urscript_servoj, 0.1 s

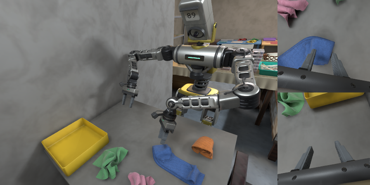R joints 65 78 -85 123 51 -56 53, 436 -311 136, 50 4 -86, 7 -100 0, 60. L joints 75 20 -100 90 54 -65 37, 503 25 77, 38 -9 -92, -66 -73 -20, 42. Torso joints 447. Base. Camera 943 330 637, -63 -63 -45, -68 73 -8
servoj([1.1420, 1.3554, -1.4898, 2.1443, 0.8838, -0.9785, 0.9191]) # right
rq_move(117) # right
servoj([1.3165, 0.3478, -1.7418, 1.5769, 0.9436, -1.1384, 0.6376]) # left
rq_move(157) # left
set_torso([0.447])
set_base([0.000, 0.000, 0.0000])

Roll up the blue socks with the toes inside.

servoj([1.3152, 0.3451, -1.7442, 1.5807, 0.9361, -1.1421, 0.6433]) # left
set_base([0.000, 0.000, 0.0001])
